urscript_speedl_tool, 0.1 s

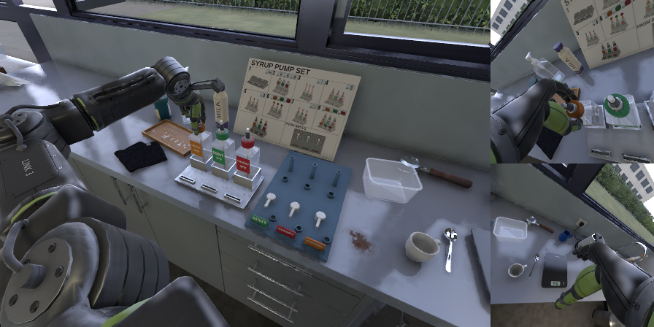R 493 203 209, 0 100 0, 74 0 67, 96, tips 15 -12 123, 21 106 124, 4 106 125, -13 107 122, -28 104 102. L -146 405 646, 0 100 0, -6 0 -100, 40, tips 15 -19 124, 24 -74 125, 6 -74 125, -10 -40 66, -22 -39 59. Base. Head 48 41. Camera 575, 0 66 76, 100 0 0

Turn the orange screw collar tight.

speedl(in_tool([0.001, 0.004, 0.002, 0.00, 0.00, 0.00]), a=5) # right
rq_move(0) # right
set_thumb([0.000, 0.000, 0.000]) # right
set_index([0.000, 0.000, 0.000]) # right
set_middle([0.000, 0.000, 0.000]) # right
set_ring([0.000, 0.000, 0.000]) # right
set_little([0.000, 0.000, 0.000]) # right
speedl(in_tool([0.000, 0.003, -0.005, -0.01, 0.02, -1.97]), a=5) # left
rq_move(149) # left
set_thumb([0.000, 0.000, 0.000]) # left
set_index([0.000, 0.000, 0.000]) # left
set_middle([0.000, 0.000, 0.000]) # left
set_ring([0.000, 0.000, 0.000]) # left
set_little([0.000, 0.000, 0.000]) # left
set_base([0.000, 0.000, 0.00])
set_head([0.00, 0.00])
